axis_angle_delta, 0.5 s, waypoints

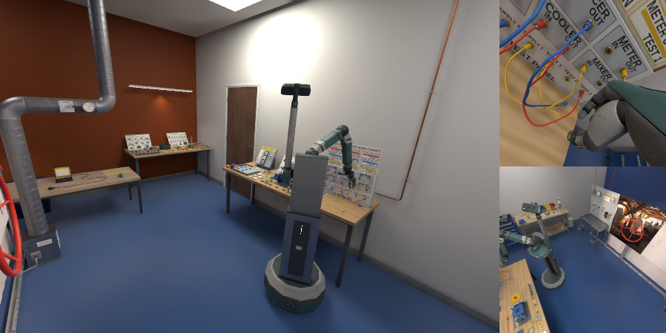R 370 -408 1002, -13 -9 -99, 75 -66 -4, 14, tips 15 27 124, 16 67 125, 7 43 74. Base. Camera -1689 20 1711, 92 27 -28, 29 -95 5

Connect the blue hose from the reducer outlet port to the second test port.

position: -2.3 2.3 0.2; rotation: 0.02 -0.70 -0.71 33.2; gripper: 1.3; thumb: 0.0 0.0 0.0; index: -0.1 0.0 0.0; middle: 0.0 -0.1 0.0
base: 0.0 0.0 0.0
